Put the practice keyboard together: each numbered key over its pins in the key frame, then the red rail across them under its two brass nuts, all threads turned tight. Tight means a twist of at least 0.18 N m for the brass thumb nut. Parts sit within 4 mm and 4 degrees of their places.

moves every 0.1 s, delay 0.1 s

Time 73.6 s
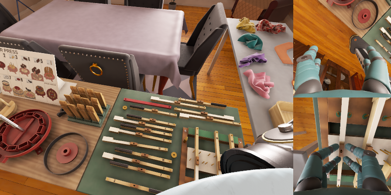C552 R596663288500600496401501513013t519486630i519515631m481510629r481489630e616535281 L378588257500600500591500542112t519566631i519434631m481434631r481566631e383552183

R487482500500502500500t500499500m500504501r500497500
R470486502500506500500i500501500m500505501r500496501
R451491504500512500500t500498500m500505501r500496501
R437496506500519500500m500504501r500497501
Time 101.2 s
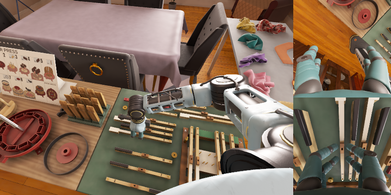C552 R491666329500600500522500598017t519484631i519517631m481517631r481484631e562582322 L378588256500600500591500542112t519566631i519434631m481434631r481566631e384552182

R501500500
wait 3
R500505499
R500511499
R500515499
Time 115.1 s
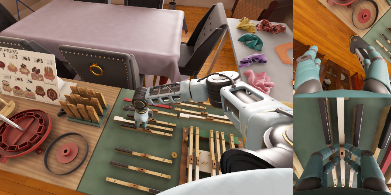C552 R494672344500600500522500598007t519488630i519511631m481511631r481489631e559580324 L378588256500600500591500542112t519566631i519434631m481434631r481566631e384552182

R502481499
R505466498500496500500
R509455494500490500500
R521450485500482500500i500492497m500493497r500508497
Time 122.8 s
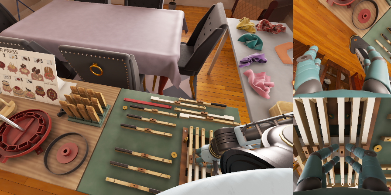C552 R563661294501600499402501522016t518484631i519517631m481516631r481485631e616551288 L378588257500600500591500542112t519566631i519434631m481434631r481566631e383552183

R495481533500510500500i500499500
R491487551501518500500t500499500
R489492562501525500500i500499500r500499500
R488497567501532500500
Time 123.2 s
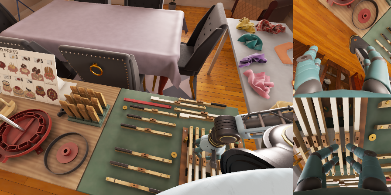C551 R560655309501600499408501539017t518484631i519517631m481517631r481484631e615552290 L378588257500600500591500542112t519566631i519434631m481434631r481566631e383552183

R488499565501535500500
R489499563501537500500
R489499560501538500500
R489499559501538500500
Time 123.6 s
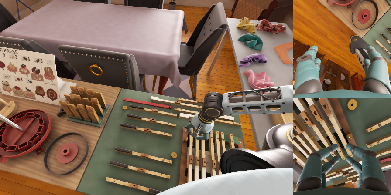C552 R556655328501600499429501570017t518484631i519517631m481517631r481484631e610556300 L378588257500600500591500542112t519566631i519434631m481434631r481566631e383552182

R489499558501538500500
R489499559501538500500
R490500560502538500500
R489501562502537500500
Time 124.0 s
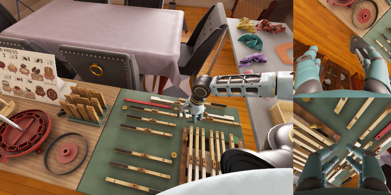C552 R552655349500600498467502594017t518484631i519517631m481517631r481484631e601560309 L378588256500600500591500542112t519566631i519434631m481434631r481566631e383552182

R489502562502535500500e464512530
R490507559501531499500
R491513553502525499500
R494522539502518499500
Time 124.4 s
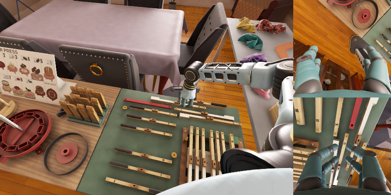C552 R548656370500600499508501600017t518484631i519517631m481517631r481484631e588565319 L378588256500600500591500542112t519566631i519434631m481434631r481566631e383552182

R496526526502512500500
R499524513502507500500
R501518505
R502510500
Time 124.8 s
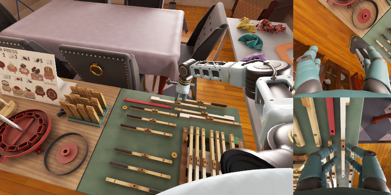C552 R546665379500600500523500597017t518484631i519517631m481517631r481484631e579570322 L378588256500600500591500542112t519566631i519434631m481434631r481566631e384552182

hold
R501501499
hold
hold
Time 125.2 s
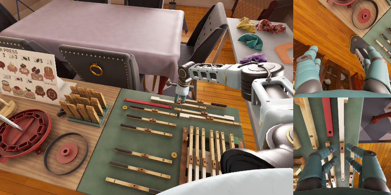C552 R547666379500600500523500597017t518484631i519517631m481517631r481484631e579571322 L378588256500600500591500542112t519566631i519434631m481434631r481566631e384552182

hold
R499505499500499500500
R498511499
R498515499
R499514499500499500500t500504500i500494500m500495500r500505500
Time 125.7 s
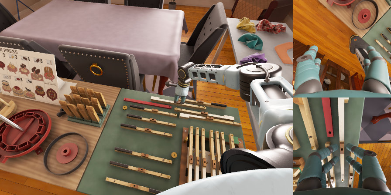C552 R546669379500600500522500598017t518484631i519517631m481517631r481484631e577573322 L378588256500600500591500542112t519566631i519434631m481434631r481566631e384552182

R500510499
R500505499r500505500
Rt500504500i500494500m500495500r500505500
Rt500504500i500499499m500498500r500500499
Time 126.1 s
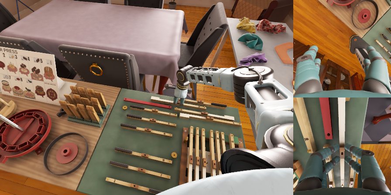C552 R546672379500600500521500598008t518488631i519512632m481513631r481488632e575574322 L378588256500600500591500542112t519566631i519434631m481434631r481566631e384552182

R501500499t500501500i500496498m500498499r500503499
Rt500503498i500491496m500493497r500508497
Rt500505497i500488495m500490495r500511495
R501499499r500511496
R501491499m500491496r500510496
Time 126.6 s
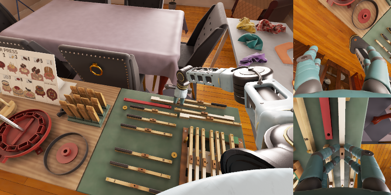C552 R546672379500600500521500598007t518488630i519511631m481512630r481489631e575574322 L378588256500600500591500542112t519566631i519434631m481434631r481566631e384552182

R501481499i500490496
R502466496500498500500m500491497
R506454490500494500500e528472497
R514449476500487500500
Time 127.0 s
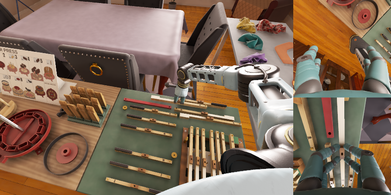C552 R546665379500600500520500598006t518488630i519511631m481512631r481489631e582569321 L378588256500600500591500542112t519566631i519434631m481434631r481566631e384552182

R524452460499481500500
R533466445499476500500
R538482437499472500500
R539493435499469500500
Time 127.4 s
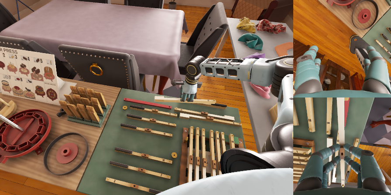C552 R554650366500600501498499600006t518488630i519511631m481512631r481489631e600559311 L378588256500600500591500542112t519566631i519434631m481434631r481566631e384552182

R538498435499467500500
R538500436498466500500
R537500436498466500500
R537500436499465500500
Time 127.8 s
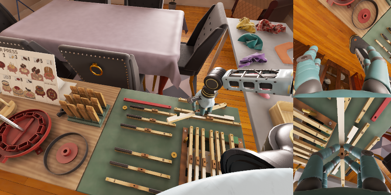C552 R567649344500600501460499592006t518488630i519511631m481512631r481489631e613552294 L378588256500600500591500542112t519566631i519434631m481434631r481566631e383552183

R537500436499465500500e520477449
R538500436499465500500e516476446
R538500436499466500500
R538500435499467500500
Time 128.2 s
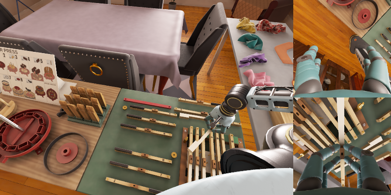C552 R582649320500600501423499564006t518488630i519511631m481512631r481489631e619544276 L378588257500600500591500542112t519566631i519434631m481434631r481566631e383552183

R539500435499469499500
R537500437499473499500e496466460
R534501442499477500500e493470468
R530503449499482500500e493476476
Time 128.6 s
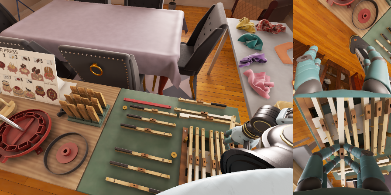C552 R593650302500600501407500538006t518488630i519511631m481512631r481489631e618532262 L378588257500600500591500542112t519566631i519434631m481434631r481566631e383552183

R526506457499487500500
R520510468500492500500
R514513477500495500500
R508513487
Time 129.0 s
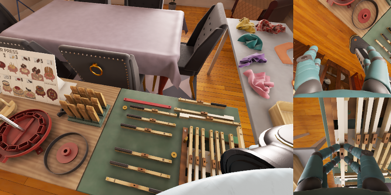C551 R602652288500600501403500523006t518488630i519511631m481512631r481489631e617528258 L378588257500600500591500542112t519566631i519434631m481434631r481566631e383552183

R504510493
R501506498
hold
hold
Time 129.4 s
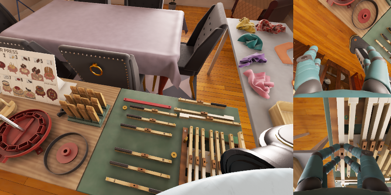C552 R603655285500600500402500522006t518488630i519511631m481512631r481489631e618530259 L378588257500600500591500542112t519566631i519434631m481434631r481566631e383552183

hold
hold
R500501500500501500500
R500503500
R500505500
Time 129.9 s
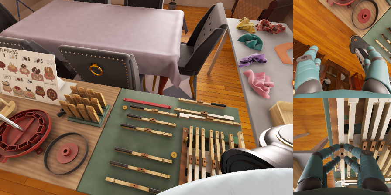C552 R603656285500600500403500522006t518488630i519511631m481512631r481489631e618531259 L378588257500600500591500542112t519566631i519434631m481434631r481566631e383552183

R500505500
R500505500
R500504500
R500503500
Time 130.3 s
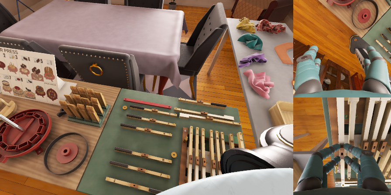C552 R603658285500600500403500523006t518488630i519511631m481512631r481489631e618532260 L378588257500600500591500542112t519566631i519434631m481434631r481566631e383552183

hold
hold
hold
R500503499501500500500
R499507498
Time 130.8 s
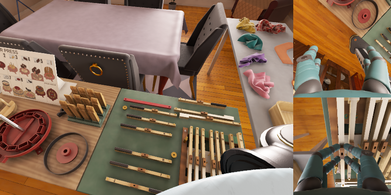C552 R603658285500600501403500523006t518488630i519511631m481512631r481489631e618533260 L378588257500600500591500542112t519566631i519434631m481434631r481566631e383552183

R499511498
R500512499
R500512499
R500511499e502511501
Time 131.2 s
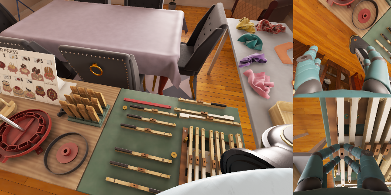C552 R603662285500600501403499523006t518488630i519511631m481512631r481489631e619536261 L378588257500600500591500542112t519566631i519434631m481434631r481566631e383552183

R500508499
R500505499
hold
Ri500491497m500490496
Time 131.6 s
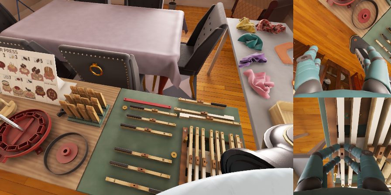C552 R603664285500600501403500523006t518488630i519511631m481512631r481489631e620539261 L378588257500600500591500542112t519566631i519434631m481434631r481566631e383552183

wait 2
Rt500502499i500496498m500495498r500505498
Rt500501500i500500499m500501500r500501500
Rt500498500i500502500m500502500r500498500
Rt500497500i500503500m500503500r500497500
hold
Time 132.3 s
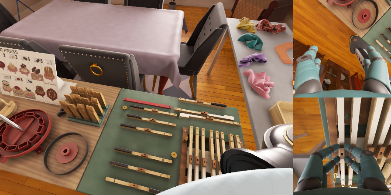C552 R603664285500600501403500523009t518487630i519512631m481513631r481487631e620538261 L378588257500600500591500542112t519566631i519434631m481434631r481566631e383552183

hold
Rt500501500m500503500
Rt500501500i500503501
R499498500
R499494500m500503501
R499488501i500504500m500504501
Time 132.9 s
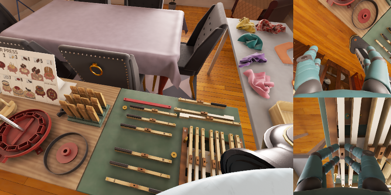C552 R603664285500600501403499523011t518486630i519513631m481514630r481485631e619538261 L378588257500600500591500542112t519566631i519434631m481434631r481566631e383552183

R499483503i500503500m500503501
R497482513500497500500t500499500i500502500m500501500r500499500
R493486530500491500500t500498500e499494515
R488492546500482500500t500498501r500498500e501503526
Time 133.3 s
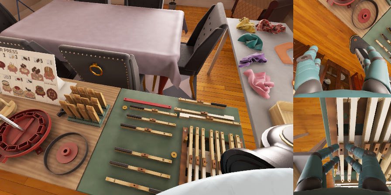C551 R602658289500600501402500519015t518485630i519516631m481517631r481485631e619534262 L378588257500600500591500542112t519566631i519434631m481434631r481566631e383552183

R484496559500473500500r500499500e501511535
R482499564500465500500e500515539
R482500563500461500500e498518539
R483500561500458500500e497520535
